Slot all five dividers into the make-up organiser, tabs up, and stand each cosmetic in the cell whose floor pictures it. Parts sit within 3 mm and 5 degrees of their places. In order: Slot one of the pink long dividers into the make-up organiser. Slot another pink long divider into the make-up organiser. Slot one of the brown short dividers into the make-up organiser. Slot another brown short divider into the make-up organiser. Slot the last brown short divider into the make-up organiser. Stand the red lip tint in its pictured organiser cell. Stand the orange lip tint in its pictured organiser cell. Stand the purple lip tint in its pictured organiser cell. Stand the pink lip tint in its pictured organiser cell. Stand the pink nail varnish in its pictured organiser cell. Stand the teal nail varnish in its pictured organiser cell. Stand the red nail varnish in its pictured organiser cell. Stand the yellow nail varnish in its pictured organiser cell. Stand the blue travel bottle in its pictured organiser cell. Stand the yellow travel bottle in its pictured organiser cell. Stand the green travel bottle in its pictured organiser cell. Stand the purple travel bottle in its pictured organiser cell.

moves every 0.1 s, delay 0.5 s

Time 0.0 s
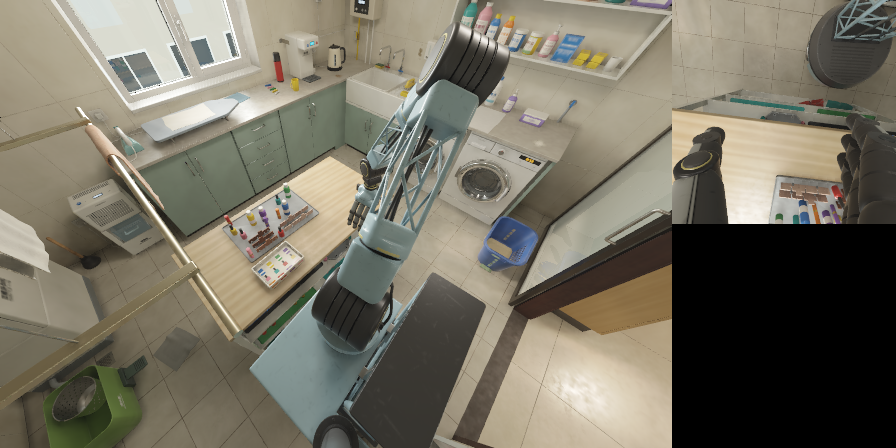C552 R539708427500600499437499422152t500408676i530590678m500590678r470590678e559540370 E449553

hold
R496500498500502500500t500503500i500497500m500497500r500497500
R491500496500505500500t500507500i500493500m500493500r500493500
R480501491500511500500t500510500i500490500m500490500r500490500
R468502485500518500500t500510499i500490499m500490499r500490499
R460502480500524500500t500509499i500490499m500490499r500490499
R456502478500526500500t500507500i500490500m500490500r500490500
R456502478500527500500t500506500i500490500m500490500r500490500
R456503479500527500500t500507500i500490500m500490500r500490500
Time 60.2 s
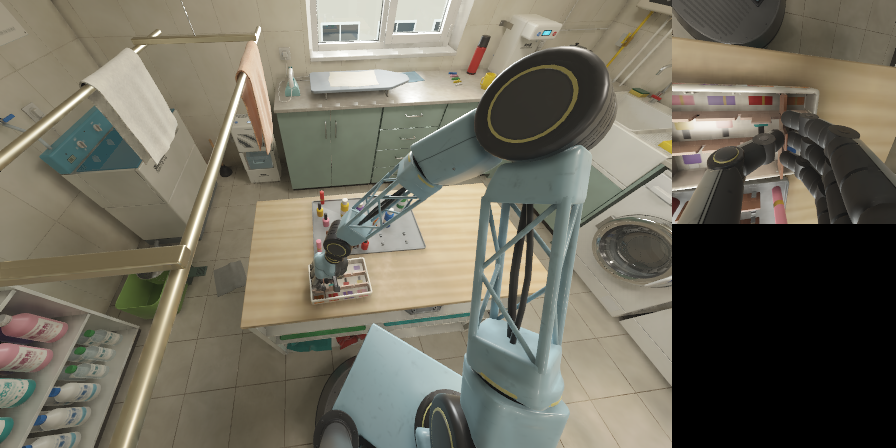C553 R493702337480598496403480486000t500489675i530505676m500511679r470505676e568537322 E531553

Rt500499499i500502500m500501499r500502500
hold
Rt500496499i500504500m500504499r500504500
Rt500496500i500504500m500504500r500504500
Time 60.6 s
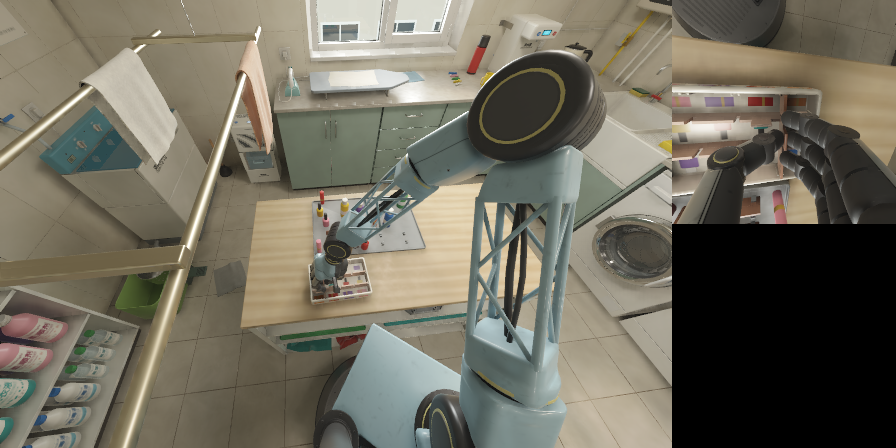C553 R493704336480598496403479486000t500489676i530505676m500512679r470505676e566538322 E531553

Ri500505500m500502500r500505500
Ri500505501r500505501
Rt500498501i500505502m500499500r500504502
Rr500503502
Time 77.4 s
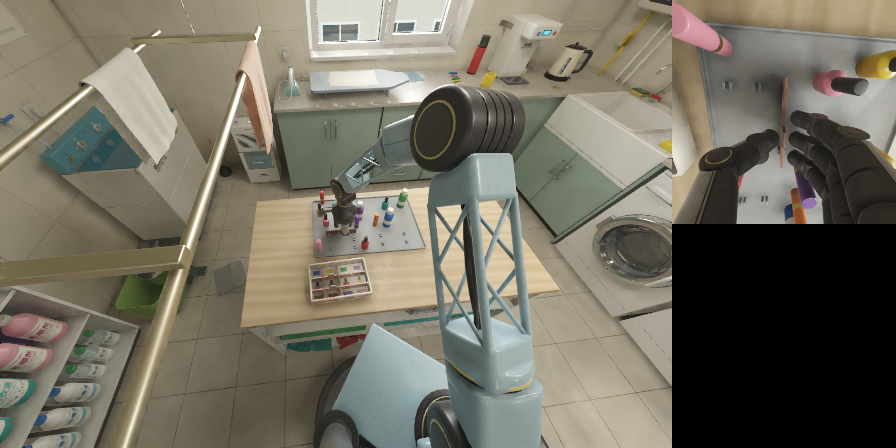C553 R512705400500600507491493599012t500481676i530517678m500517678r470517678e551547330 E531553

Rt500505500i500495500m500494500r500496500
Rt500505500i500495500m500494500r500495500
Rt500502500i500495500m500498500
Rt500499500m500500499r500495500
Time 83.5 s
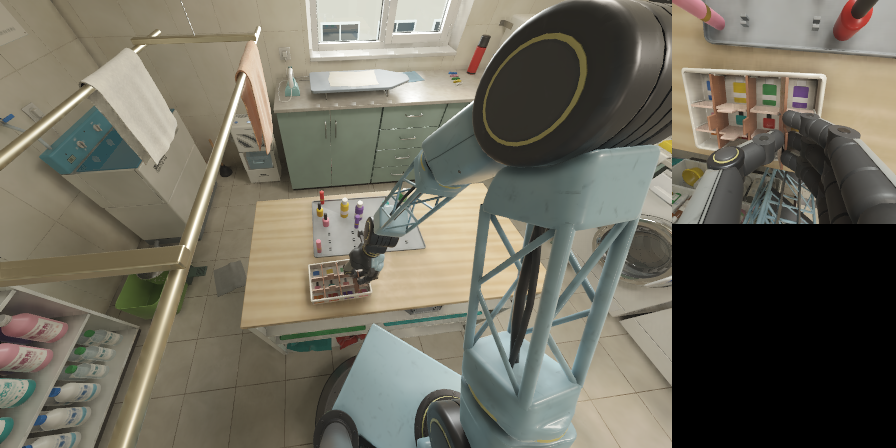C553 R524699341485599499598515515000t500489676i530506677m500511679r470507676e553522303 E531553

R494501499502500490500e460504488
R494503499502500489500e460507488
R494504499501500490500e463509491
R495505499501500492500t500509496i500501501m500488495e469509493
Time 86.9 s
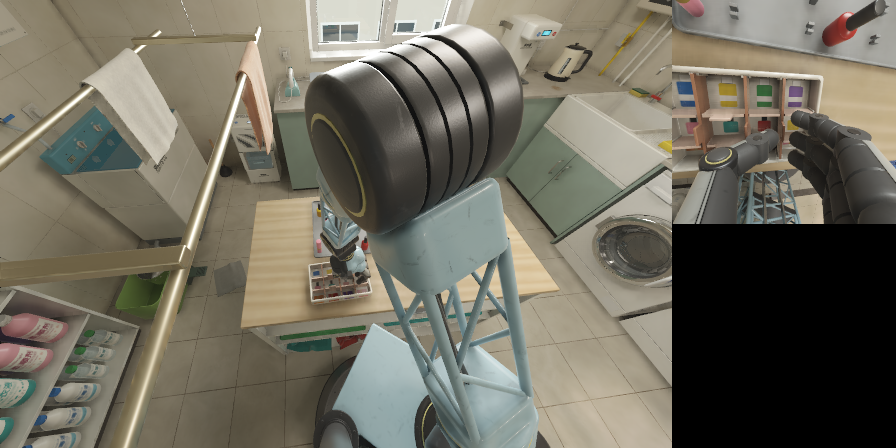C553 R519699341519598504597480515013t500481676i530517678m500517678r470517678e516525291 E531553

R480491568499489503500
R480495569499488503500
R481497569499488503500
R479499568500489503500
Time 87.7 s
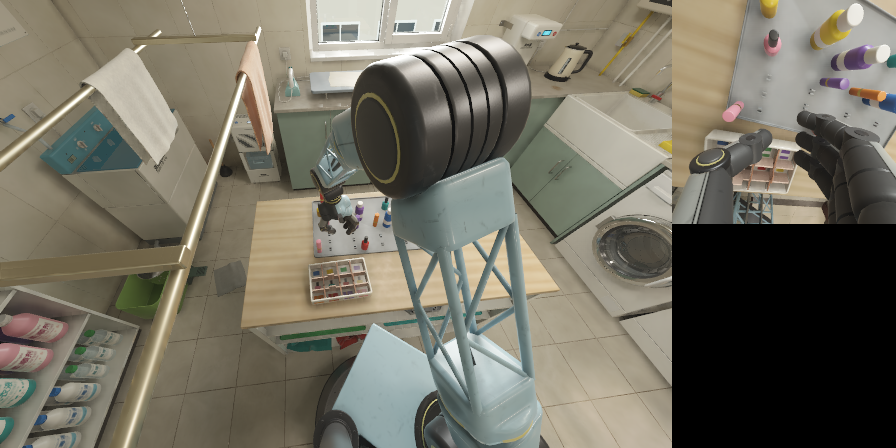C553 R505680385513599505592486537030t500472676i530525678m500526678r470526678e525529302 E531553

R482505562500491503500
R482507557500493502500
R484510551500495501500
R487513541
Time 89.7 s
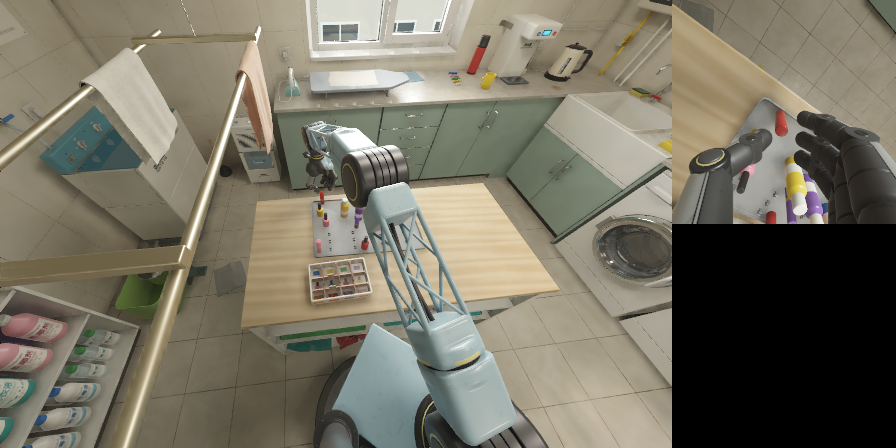C553 R486689448504600504577495564030t500472676i530525678m500526678r470526678e523581344 E531553

R500517500500486500500
R500517499500492500500
R500517499t500502500i500499500m500498500r500499500
R500513500500500500500t500505500i500496500m500495500r500495500
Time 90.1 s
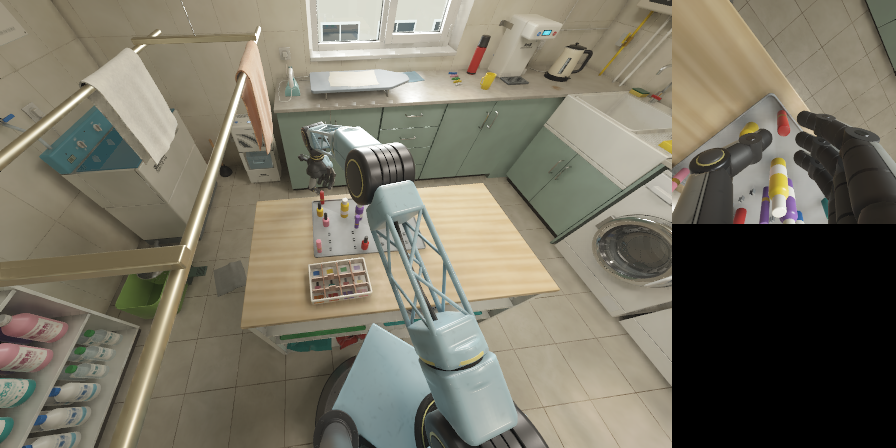C553 R485689447503600505556495583030t500472676i530525678m500526678r470526678e526579344 E531553

R500510500t500505500m500495500
R500505500t500505500i500496500m500494500r500495500
Rt500505500i500496500m500495500r500495500
Rt500505500i500496500m500496500r500496500
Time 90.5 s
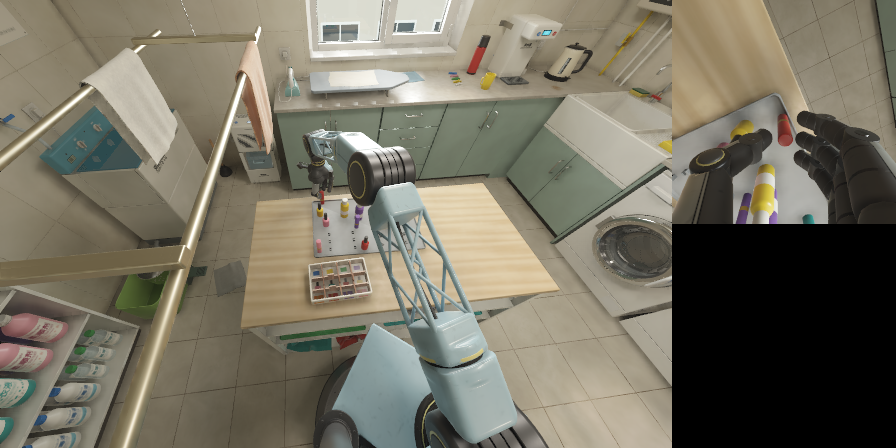C553 R485697447502600505536495593030t500472676i530525678m500526678r470526678e527582345 E531553

Rt500502499i500501500m500499499r500501500
Rt500503498i500500499m500497498r500500499
hold
Rt500504499i500498500m500495499r500498500
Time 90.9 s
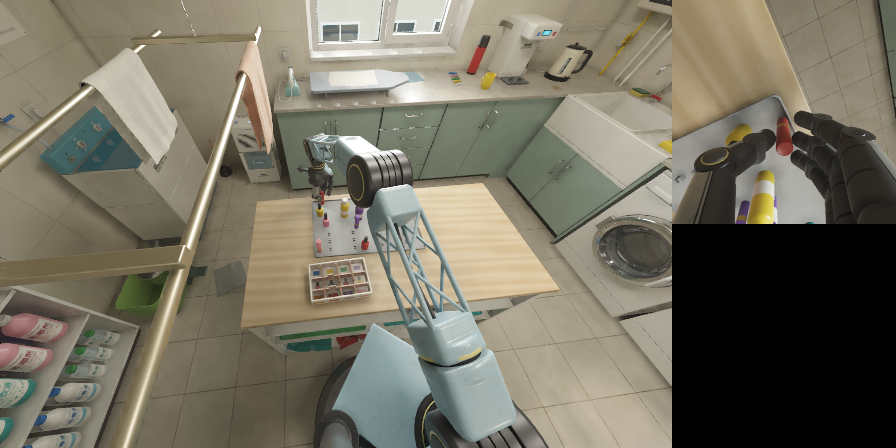C553 R485701447502600505537495593021t500477676i530521678m500521678r470521678e527585346 E531553

R500496500
R500491500
R500480500
R501468499
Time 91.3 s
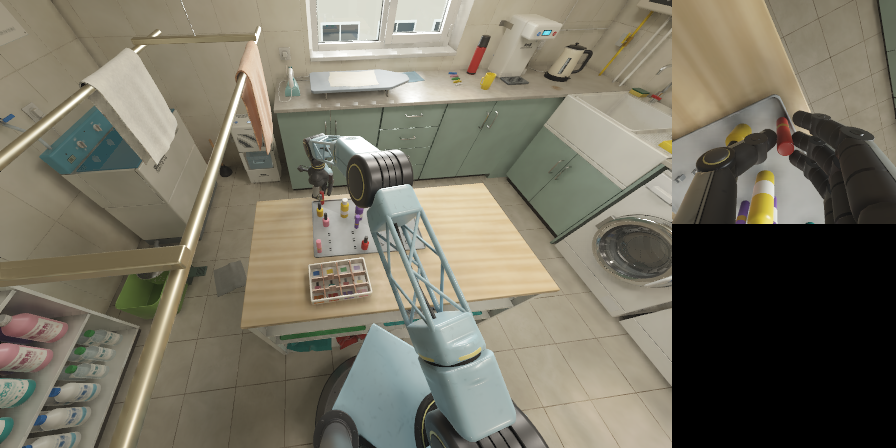C553 R485700447502600505537495593018t500479676i530520678m500520678r470519678e527585346 E531553

R501456493
R502449483500499500500
R504453469500498500500e514448478
R506464456500497500500e518443473
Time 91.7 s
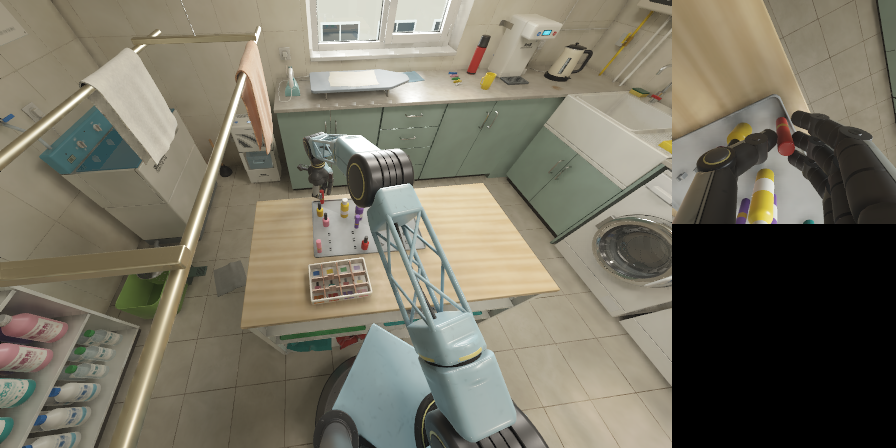C553 R485698447502600505537495593017t500480676i530518678m500520679r470517678e527584346 E531553

R508477447500496499500
R508486440500494499500
R507493435500493499500
R509497431499493500500
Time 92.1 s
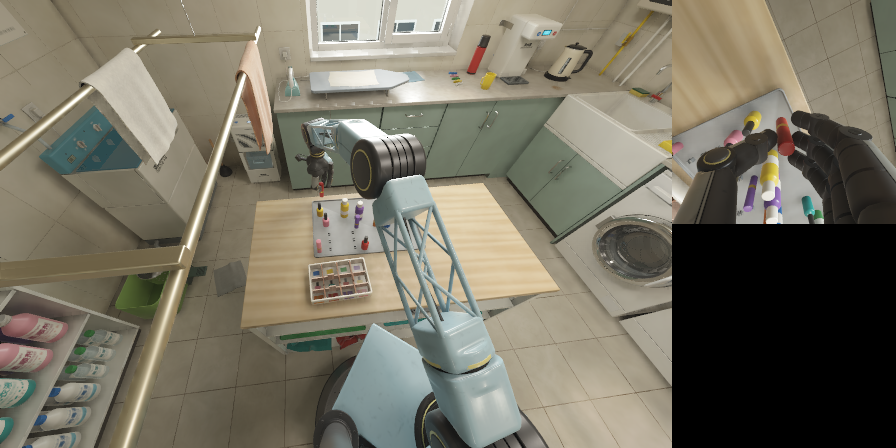C553 R485681443502600506536494593017t500480676i530518678m500520679r470517678e528573341 E531553

R509499429499493500500
R509500428500493500500
R509500427500493499500
R509500427500493499500
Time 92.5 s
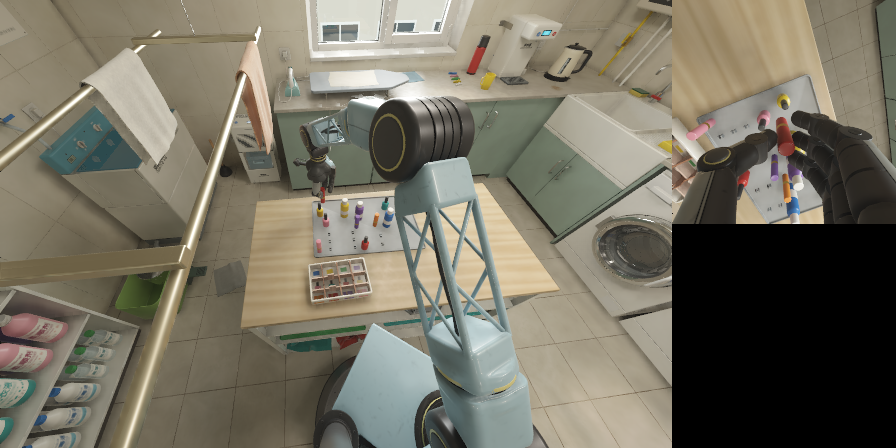C553 R488673424502600507531493595017t500480676i530518678m500520679r470517678e535550329 E531553

R509501428499493500500
R509502428499493500500
R510503428499494500500
R509506428500494500500
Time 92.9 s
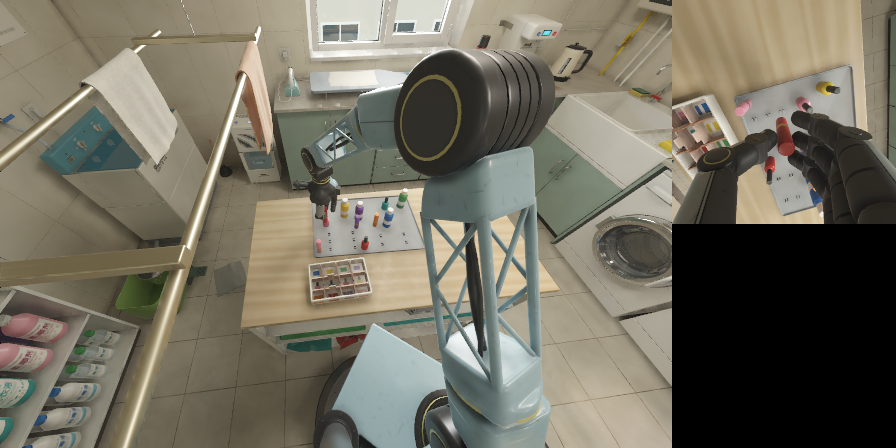C553 R492672393501600508520492598017t500480676i530518678m500520679r470517678e539532312 E531553

R508508430500494500500
R508512437499496499500
R506515446499497499500
R505520460
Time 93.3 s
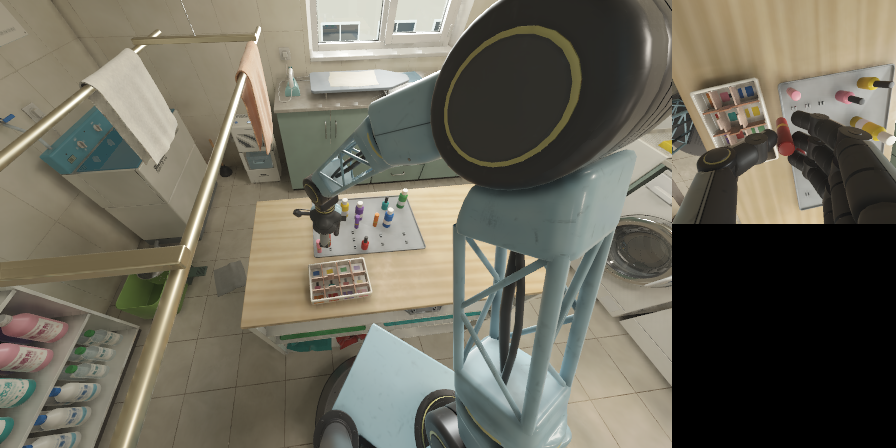C553 R496673363501600509510491599017t500480676i530518678m500520679r470517678e541519296 E531553

R503522474
R502520487
R500515496
R500507499
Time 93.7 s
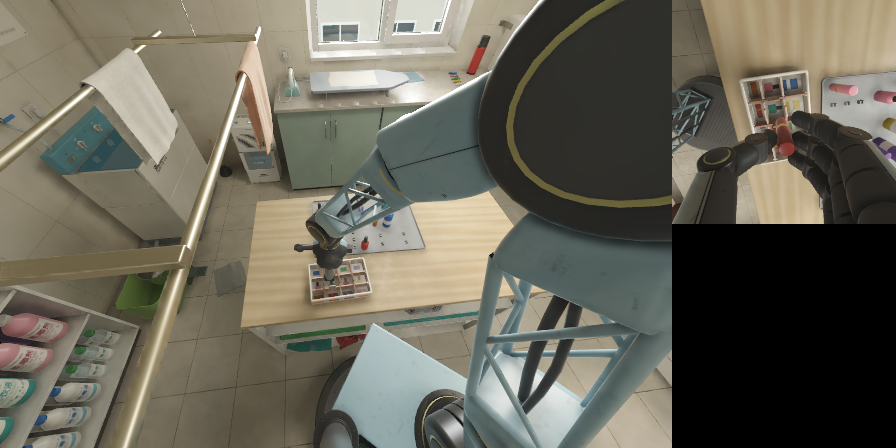C553 R499676339500599510504490599017t500480676i530518678m500520679r470517678e542512281 E531553

R500502500
R500500500
hold
hold
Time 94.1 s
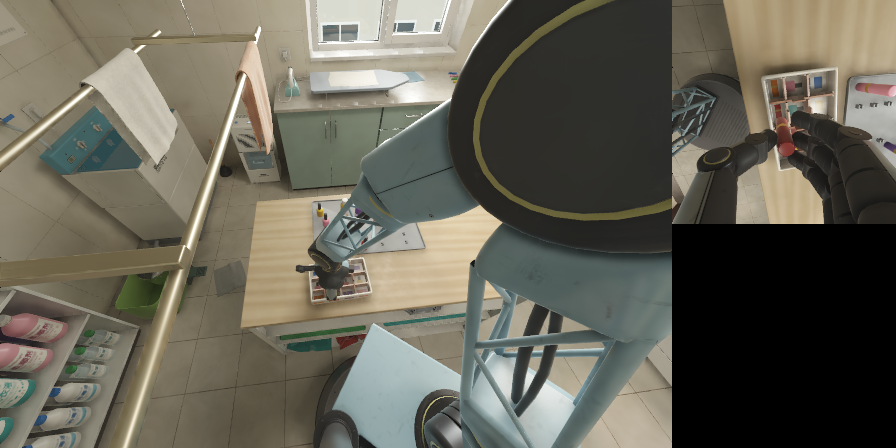C553 R501684327501600510503490599017t500480676i530518677m500520679r470517678e538513280 E531553

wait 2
R500504499
R500509499
R500517499t500503499m500494498
R500523500
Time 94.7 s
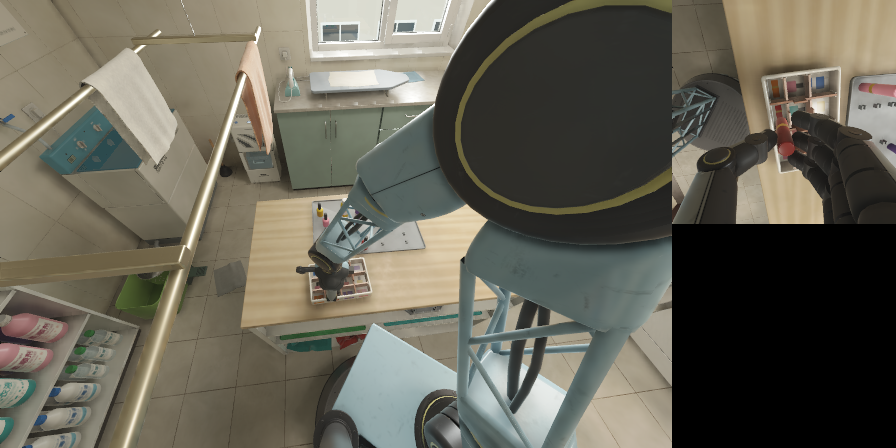C553 R501686327501600509503491600017t500480676i530518678m500520679r470517678e537514282 E531553

R500525499
R500522500
R500515500
R501510500
R500505500500500501500
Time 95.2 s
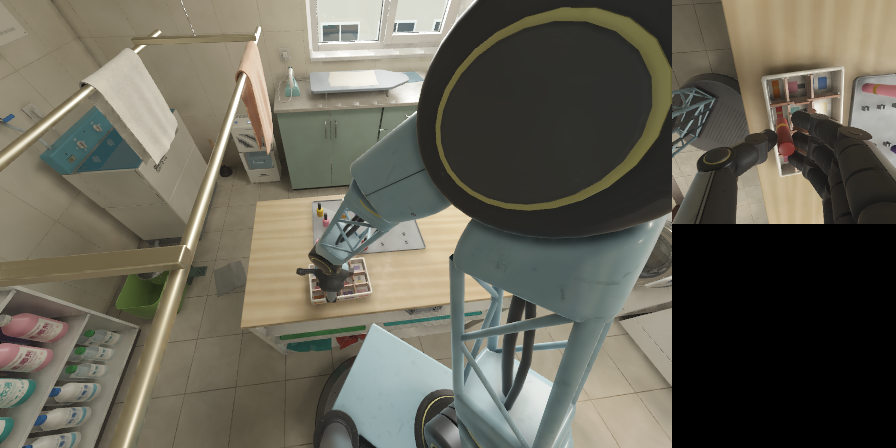C553 R501689327501600509503491600017t500480676i530518678m500520679r470517678e534515284 E531553

R501503499t500502500m500495499
Rt500501500m500498500
Rt500499500m500501500
R500501500i500501500r500501500
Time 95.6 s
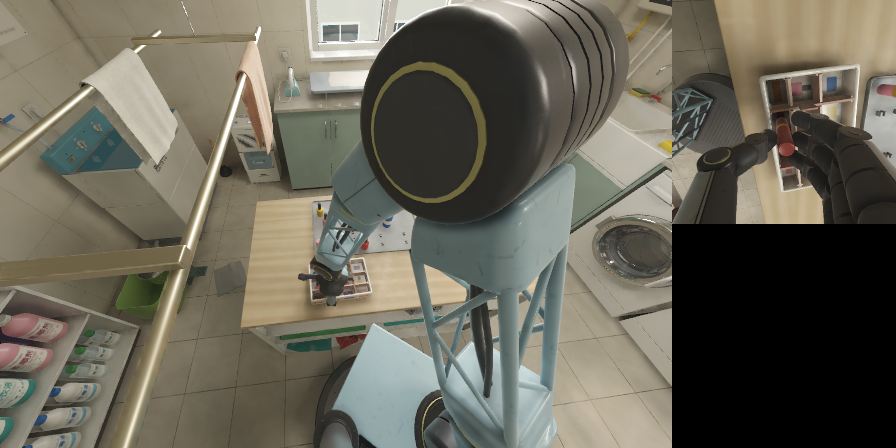C553 R501698327501600509503491600017t500480676i530518678m500520679r470517678e526520290 E531553

Rt500499500i500502500m500501500r500502500
Rt500499500m500501500
R500500500t500496500i500504500m500504500r500504500
Rt500495500m500506500r500504500
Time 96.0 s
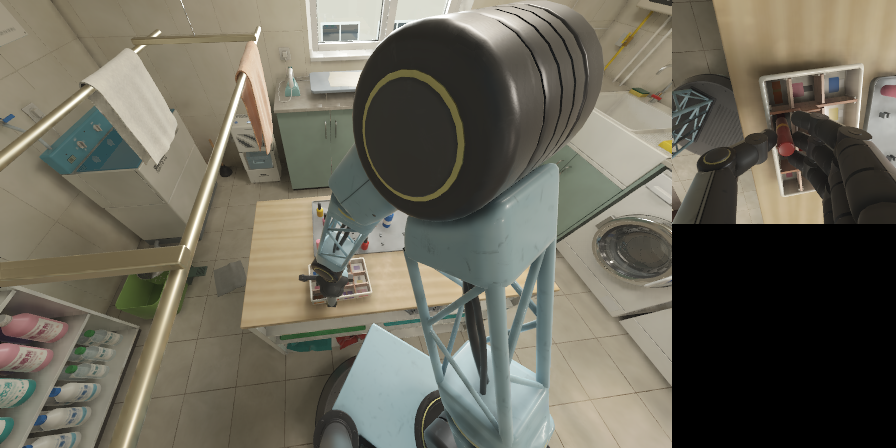C553 R501700327500600509503491600018t500479676i530518678m500520679r470517678e525521291 E531553

Rt500497500i500503500m500506500
Rm500502500
Rm500499500r500502500
Ri500501500
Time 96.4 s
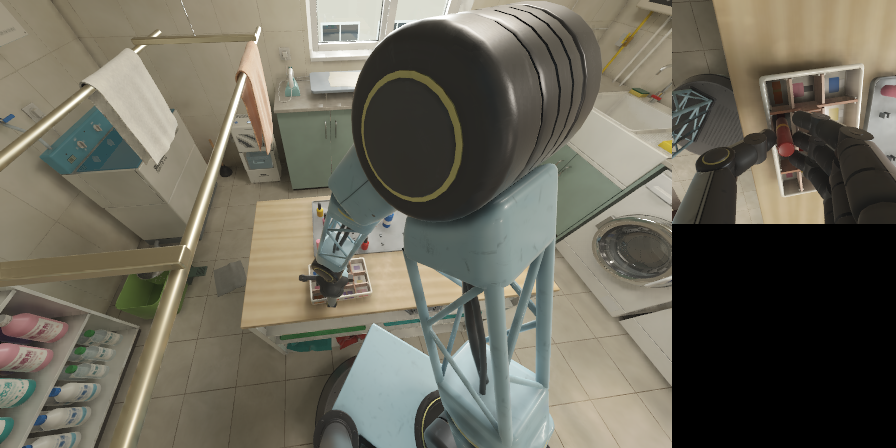C553 R501700327500600509503491600020t500478676i530519678m500521678r470519678e525521291 E531553

Rm500498500
hold
hold
hold
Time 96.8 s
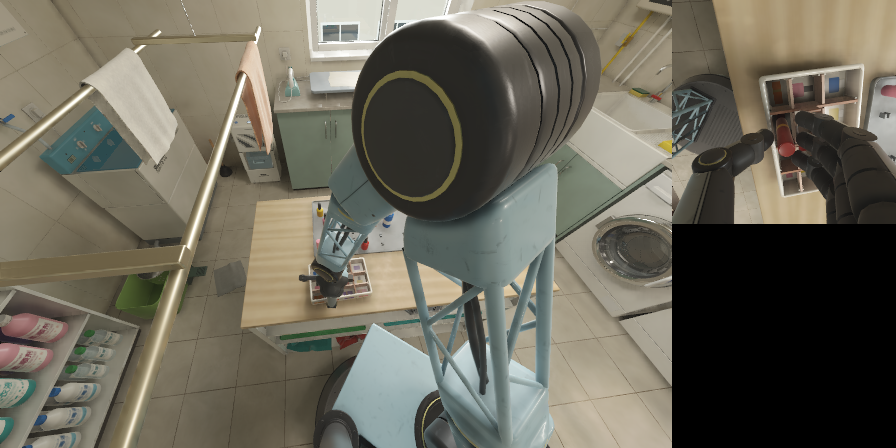C553 R501700327500600509503491600029t500474676i530523678m500526679r470522678e525521291 E531553

hold
hold
hold
hold
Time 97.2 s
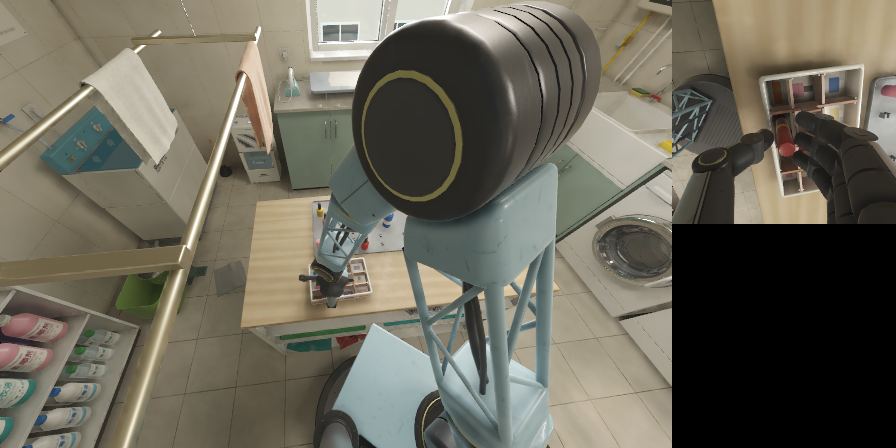C553 R501700327500600509503491600027t500474676i530523678m500525678r470524678e525521291 E531553

R500494500
R500486500t500498500i500502501m500501500r500502501
R501474501
R503466504i500502500r500502500
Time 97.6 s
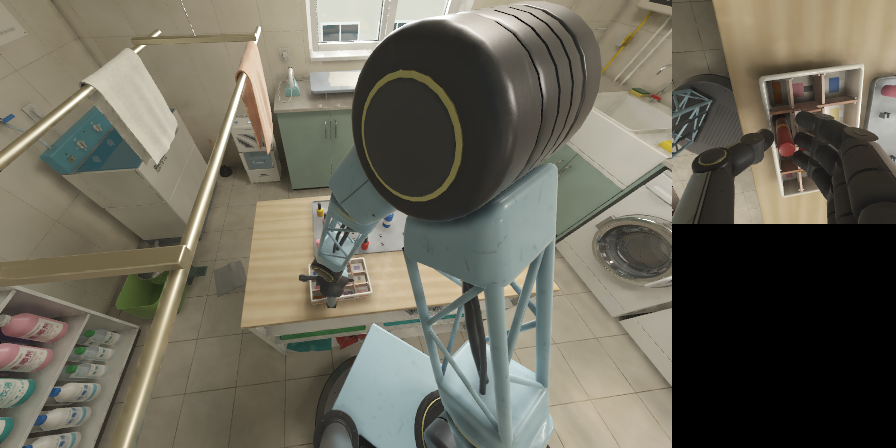C553 R501700327500600509503491600027t500474676i530523678m500524678r470524678e525521291 E531553

R510465516500498499500e532483483
R518469530500497499500e528489490
R526478545499495500500e521496501
R532486555499493500500e514502511
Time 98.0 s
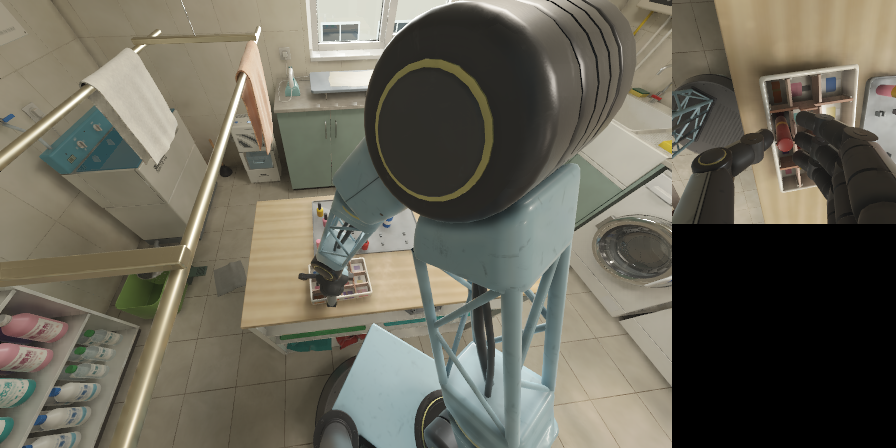C553 R501696327500600509503491600028t500474676i530524678m500525678r470524678e528520290 E531553

R536494561499492500500e508508521
R537498563499491499500e512512528
R537499564499491499500e518515533
R538500564499491500500
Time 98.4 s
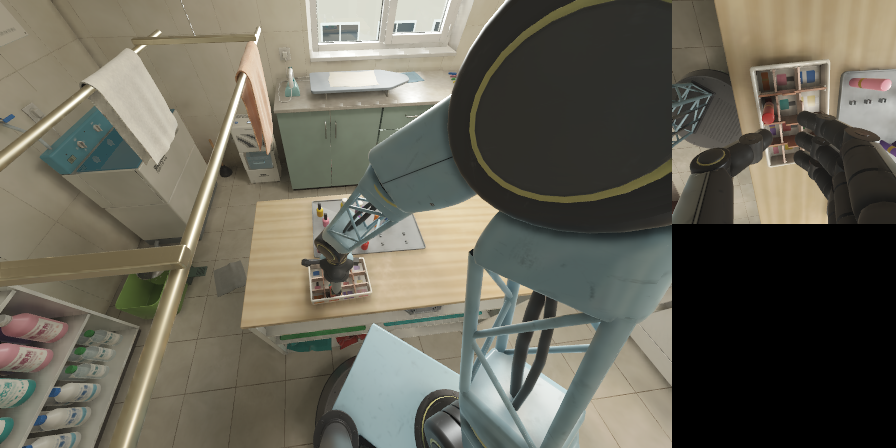C553 R506683335500600510500490600029t500472676i530525678m500525678r470526678e539514283 E531553

R537500564500492500500
R537501563500491499500
R536503563500491499500
R536505562500492500500
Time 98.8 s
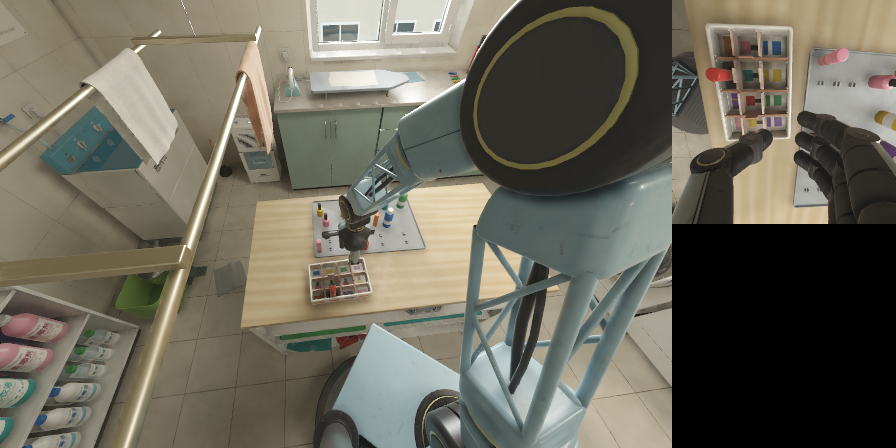C553 R520681359499600507488493599029t500472676i530526678m500525678r470526678e545516291 E531553

R534507557500494500500
R529509550501496500500
R522512538
R516516528
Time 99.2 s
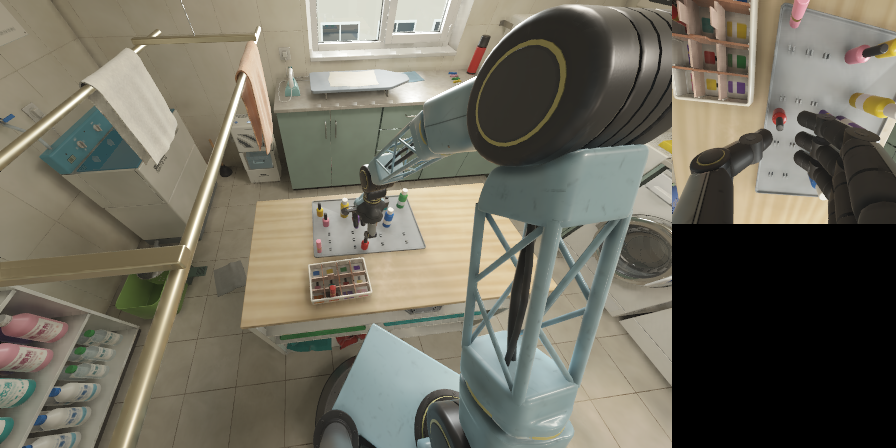C553 R534681385499600505476495597029t500472676i530526678m500525678r470526678e555524305 E531553

R509515515
R503513505
R500507500
hold
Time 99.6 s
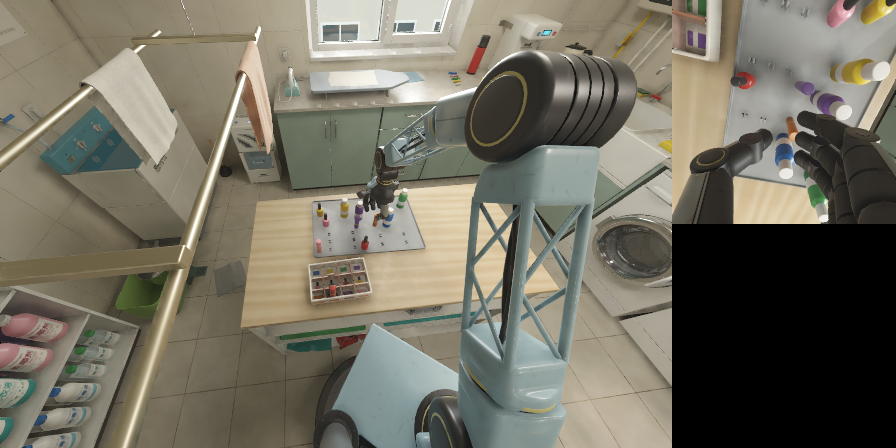C553 R547684407498600504468495595029t500472676i530526678m500525678r470526678e564535319 E531553

hold
hold
hold
R499498499500494500500
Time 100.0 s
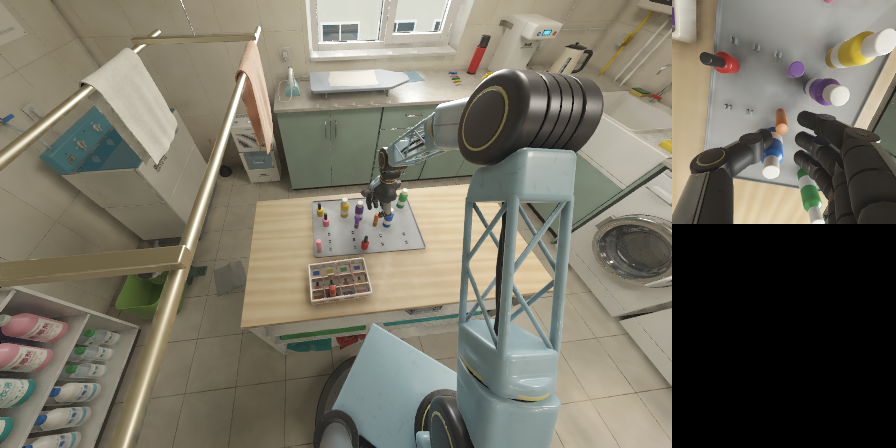C553 R550690413498600505468495595029t500472676i530526678m500525678r470526678e566541326 E531553

R498498498500488499500
R498503498500483499500
R499510498499481500500
R500515499499482500500
R501516500500485500500
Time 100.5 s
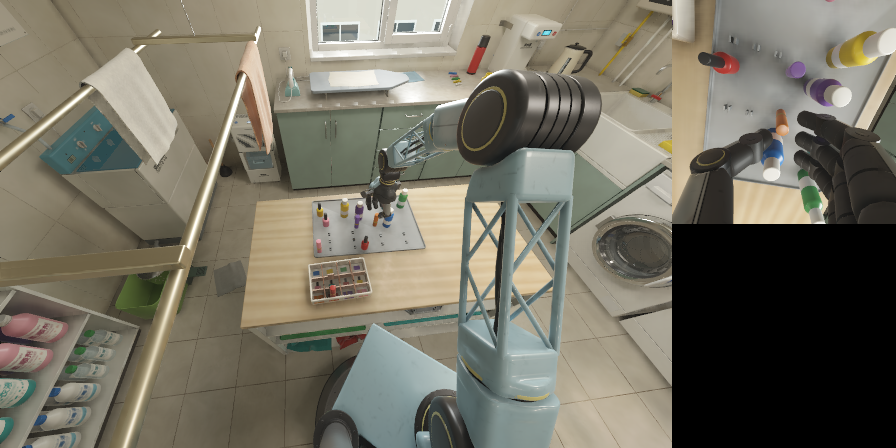C553 R550690413498600505468494595029t500472676i530526678m500525678r470526678e566541326 E531553

R500515500501491500500
R500515500t500503500i500499500m500497500r500498500
R500512500t500506500i500496500m500494500r500495500
R500510500
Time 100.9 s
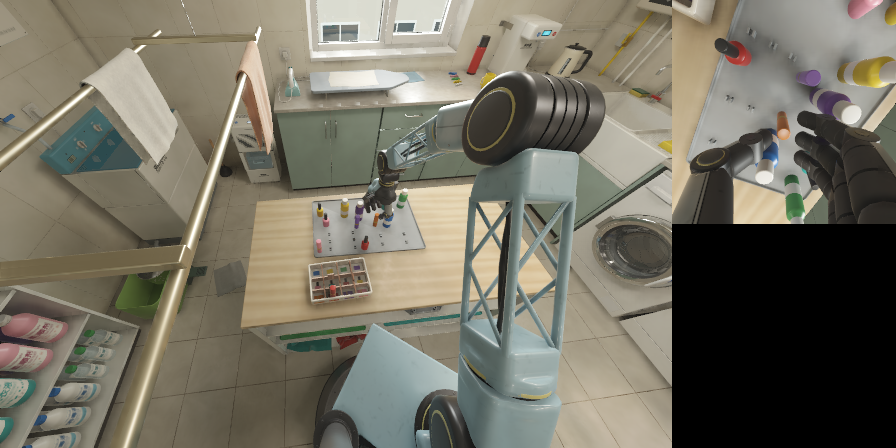C553 R549692412497600504447495584029t500472676i530526678m500525678r470526678e568542327 E531553

Rt500506500i500495500m500494500r500495500
R500502499i500495500r500495500
Rt500501499m500499499
Rt500503499i500501500m500497499r500500499
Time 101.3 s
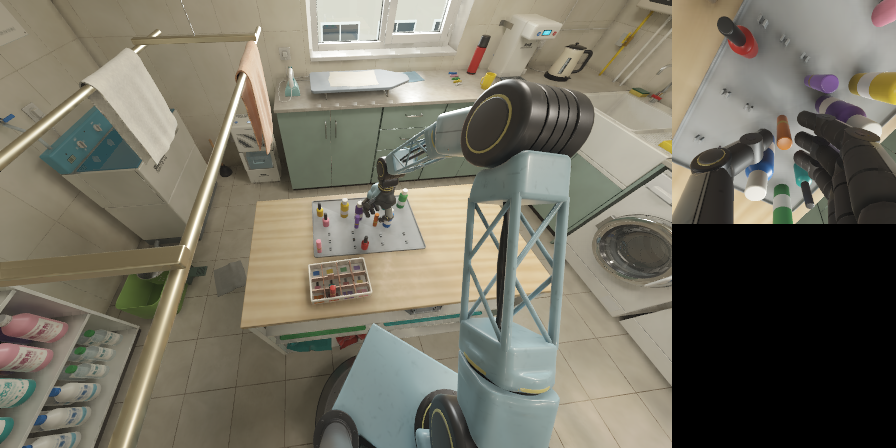C553 R549698412497600504438495578027t500474676i530525678m500524678r470525678e571546330 E531553

Rt500505498i500501499m500496498r500500499
hold
Rm500495499
R500497500
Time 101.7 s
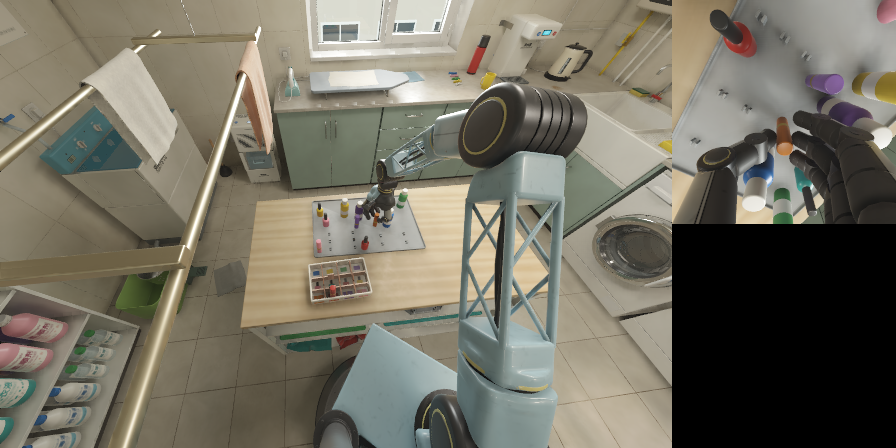C553 R549700412497600505438495578018t500478677i530519678m500520679r470519678e571547331 E531553

R500491500
R500480500
R500468500
R496460495
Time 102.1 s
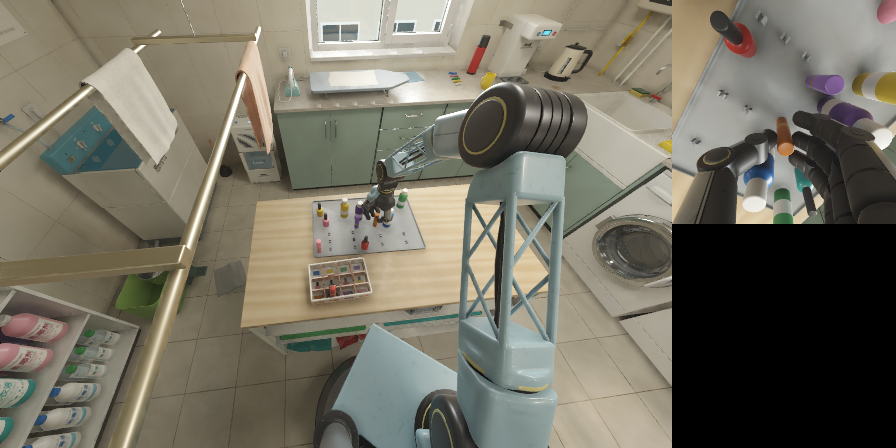C553 R549700412497600505438495578017t500479676i530520677m500520679r470518677e570547331 E531553

R490457485499499500500
R480462470500498500500
R469471456500498501500
R461482446500497501500
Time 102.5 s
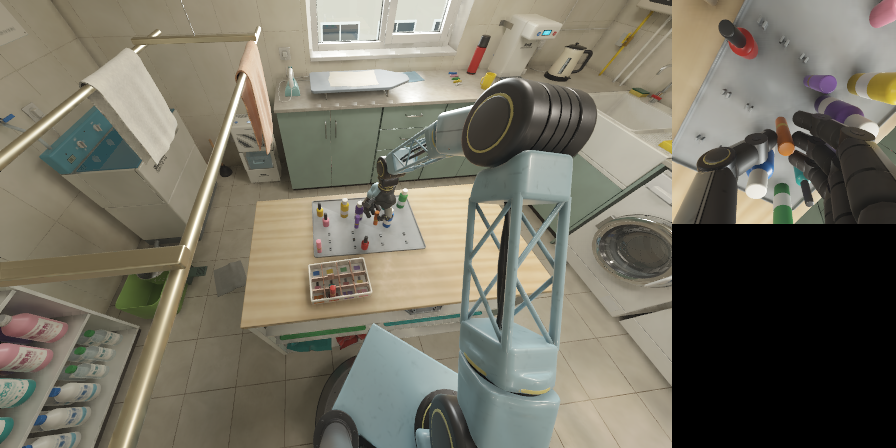C553 R549695412497600505438495578017t500480676i530520677m500520679r470518677e571545329 E531553

R459491443500496501500
R458497442500496500500
R458499441500496501500
R458499441500496501500
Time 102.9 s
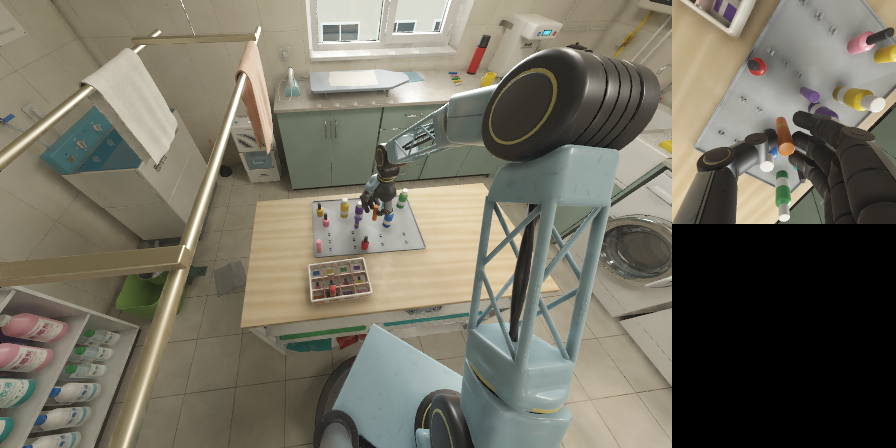C553 R544679404497600505436494577017t500480676i530520677m500520679r470518677e569535319 E531553

R459500441500496501500
R458500441500496501500
R457500441499496501500
R458500442499496501500
